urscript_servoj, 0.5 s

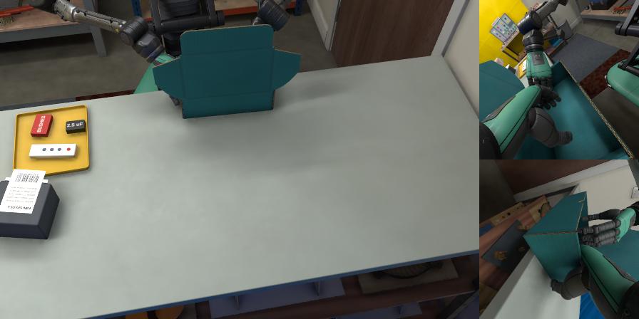R joints 36 39 -45 108 46 -48 -51, 539 -74 823, 62 -6 -79, 10 100 0, 14, tips 15 30 124, 21 59 125, 4 59 126, -13 58 122, -28 58 109. L joints 53 24 -38 84 74 -91 -59, 514 77 870, 2 5 -100, 11 99 5, 65, tips 15 -8 125, 22 -91 125, 4 -86 126, -13 -87 122, -27 -88 109. Torso joints 238. Base. Camera 1480 -146 1885, -55 14 -82, 23 97 1
servoj([0.6212, 0.6774, -0.7783, 1.8782, 0.8058, -0.8360, -0.8942]) # right
rq_move(219) # right
set_thumb([0.015, 0.030, 0.124]) # right
set_index([0.021, 0.059, 0.125]) # right
set_middle([0.004, 0.059, 0.126]) # right
set_ring([-0.013, 0.058, 0.122]) # right
set_little([-0.028, 0.058, 0.109]) # right
servoj([0.9321, 0.4196, -0.6574, 1.4668, 1.3000, -1.5968, -1.0213]) # left
rq_move(82) # left
set_thumb([0.015, -0.008, 0.125]) # left
set_index([0.022, -0.091, 0.125]) # left
set_middle([0.004, -0.086, 0.126]) # left
set_ring([-0.013, -0.087, 0.122]) # left
set_little([-0.027, -0.088, 0.109]) # left
set_torso([0.238])
set_base([0.000, 0.000, 0.0000])

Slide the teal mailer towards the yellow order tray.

servoj([0.6069, 0.6762, -0.7836, 1.8639, 0.7807, -0.8074, -0.9028]) # right
rq_move(255) # right
set_thumb([0.016, 0.047, 0.119]) # right
set_index([0.021, 0.047, 0.122]) # right
set_middle([0.004, 0.050, 0.123]) # right
set_ring([-0.012, 0.055, 0.121]) # right
set_little([-0.028, 0.053, 0.109]) # right
servoj([0.9487, 0.4526, -0.5354, 1.6636, 1.2947, -1.5576, -0.7366]) # left
rq_move(79) # left
set_thumb([0.015, -0.007, 0.125]) # left
set_index([0.021, -0.088, 0.126]) # left
set_middle([0.004, -0.087, 0.126]) # left
set_ring([-0.013, -0.088, 0.122]) # left
set_little([-0.028, -0.090, 0.109]) # left
